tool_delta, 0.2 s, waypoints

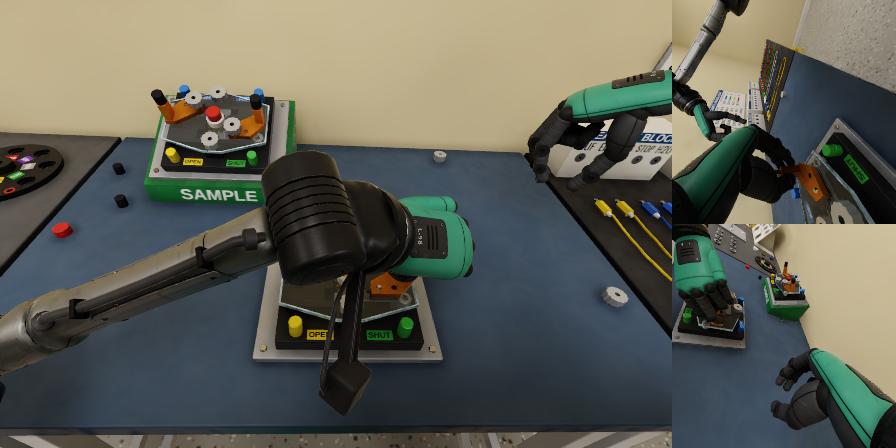R 298 227 347, -1 100 -1, -83 -1 56, 20, tips 15 29 125, 23 65 125, 7 64 125, -10 40 66, -21 39 59. L 107 293 251, 5 80 60, -100 7 0, 7, tips 15 -34 124, 24 -55 126, 6 -56 125, -10 -43 56, -22 -42 51. Base. Head -16 32. Camera 380, 4 69 73, 100 -6 0

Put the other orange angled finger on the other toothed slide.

R500500500t500500500i500500500r500500500l500500500 L500500501500500500493t502485495i498509497m499507497r500500500l500500500 B500500500 E499500
